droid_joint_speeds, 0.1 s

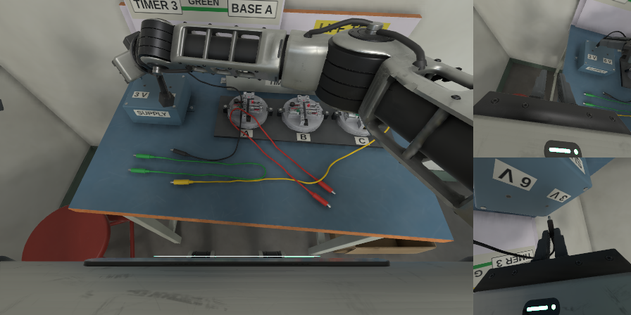R joints 76 -10 -90 64 -140 42 -133, 542 240 129, 57 57 -60, -71 71 0, 10. L joints -20 40 51 138 -119 87 1, 352 420 199, 75 0 -67, -4 -100 -4, 22. Torso joints 396. Base. Head 0 60. Camera 106 0 452, 50 0 -87, 0 -100 0

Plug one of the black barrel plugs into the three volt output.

[0.00, 0.00, 0.00, 0.00, 0.00, 0.00, 0.00, 1.00, 0.00, 0.00, 0.00, 0.00, 0.00, 0.00, 0.00, 0.80, 0.000, 0.000, 0.000, 0.00, 0.00, 0.00]
